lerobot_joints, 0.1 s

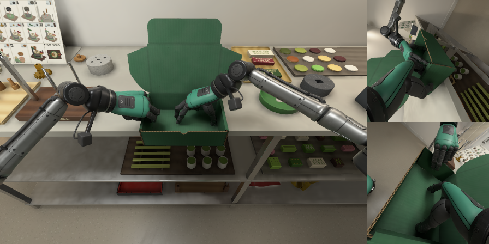R joints 66 33 -65 82 90 -64 -45, 532 -42 865, 2 3 -100, 13 99 3, 96, tips 16 -11 122, 24 106 124, 7 106 125, -10 40 66, -21 39 60. L joints 32 41 -28 108 73 -62 -66, 518 119 894, 47 -10 -88, 0 99 -12, 10, tips 17 -38 122, 23 -63 124, 7 -63 124, -10 -43 56, -22 -42 51. Torso joints 253. Base. Head 0 41. Camera 131 0 1304, 67 0 -74, 0 -100 0
{"right_j1.pos": 66.4, "right_j2.pos": 32.8, "right_j3.pos": -65.3, "right_j4.pos": 82.1, "right_j5.pos": 89.9, "right_j6.pos": -63.7, "right_j7.pos": -45.3, "right_grip.pos": 100, "right_thumb_x.pos": 15.6, "right_thumb_y.pos": -10.7, "right_thumb_z.pos": 121.9, "right_index_x.pos": 24.0, "right_index_y.pos": 105.6, "right_index_z.pos": 124.3, "right_middle_x.pos": 7.2, "right_middle_y.pos": 106.2, "right_middle_z.pos": 125.0, "right_ring_x.pos": -9.6, "right_ring_y.pos": 40.2, "right_ring_z.pos": 65.8, "right_little_x.pos": -20.9, "right_little_y.pos": 39.3, "right_little_z.pos": 59.8, "left_j1.pos": 31.9, "left_j2.pos": 41.2, "left_j3.pos": -27.5, "left_j4.pos": 107.9, "left_j5.pos": 73.2, "left_j6.pos": -62.3, "left_j7.pos": -66.2, "left_grip.pos": 10, "left_thumb_x.pos": 17.3, "left_thumb_y.pos": -37.9, "left_thumb_z.pos": 122.1, "left_index_x.pos": 22.8, "left_index_y.pos": -62.8, "left_index_z.pos": 124.2, "left_middle_x.pos": 6.8, "left_middle_y.pos": -62.5, "left_middle_z.pos": 124.4, "left_ring_x.pos": -9.8, "left_ring_y.pos": -42.9, "left_ring_z.pos": 56.3, "left_little_x.pos": -22.0, "left_little_y.pos": -42.0, "left_little_z.pos": 51.3, "t1.pos": 252.7, "forward.pos": 0.0, "left.pos": 0.0, "turn_left.pos": 0.0, "pan.pos": 0.0, "tilt.pos": 41.4}

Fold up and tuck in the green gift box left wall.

{"right_j1.pos": 65.6, "right_j2.pos": 31.8, "right_j3.pos": -66.3, "right_j4.pos": 80.1, "right_j5.pos": 89.7, "right_j6.pos": -63.9, "right_j7.pos": -46.5, "right_grip.pos": 100, "right_thumb_x.pos": 14.5, "right_thumb_y.pos": -7.6, "right_thumb_z.pos": 122.4, "right_index_x.pos": 24.1, "right_index_y.pos": 105.7, "right_index_z.pos": 124.3, "right_middle_x.pos": 8.4, "right_middle_y.pos": 105.9, "right_middle_z.pos": 127.1, "right_ring_x.pos": -9.6, "right_ring_y.pos": 40.1, "right_ring_z.pos": 65.7, "right_little_x.pos": -20.7, "right_little_y.pos": 39.3, "right_little_z.pos": 60.0, "left_j1.pos": 32.6, "left_j2.pos": 41.1, "left_j3.pos": -27.4, "left_j4.pos": 107.4, "left_j5.pos": 73.6, "left_j6.pos": -62.8, "left_j7.pos": -66.3, "left_grip.pos": 1, "left_thumb_x.pos": 17.0, "left_thumb_y.pos": -60.2, "left_thumb_z.pos": 113.2, "left_index_x.pos": 21.9, "left_index_y.pos": -50.4, "left_index_z.pos": 120.3, "left_middle_x.pos": 5.8, "left_middle_y.pos": -48.0, "left_middle_z.pos": 118.6, "left_ring_x.pos": -9.9, "left_ring_y.pos": -42.3, "left_ring_z.pos": 56.6, "left_little_x.pos": -21.5, "left_little_y.pos": -41.7, "left_little_z.pos": 51.6, "t1.pos": 252.1, "forward.pos": 0.0, "left.pos": 0.1, "turn_left.pos": 0.0, "pan.pos": 0.0, "tilt.pos": 41.4}
